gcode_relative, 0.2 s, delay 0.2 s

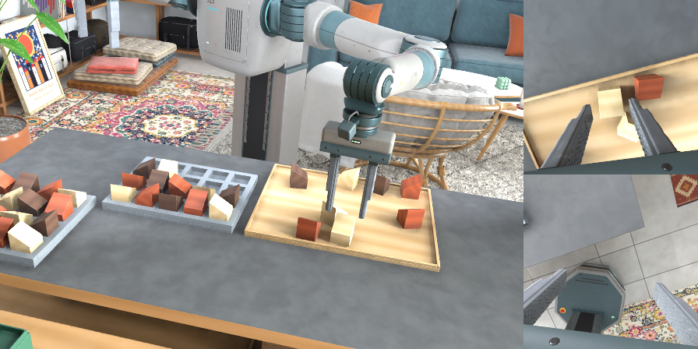R 514 -93 257, 0 0 -100, 0 -100 0, 128. L 514 704 87, 0 0 -100, 35 -94 0, 55. Base. Camera 1329 1114 620, -70 -54 -47, -64 77 7

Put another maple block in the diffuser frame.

T2 G91 G1 X-0.9 Y-0.2 Z-16.3
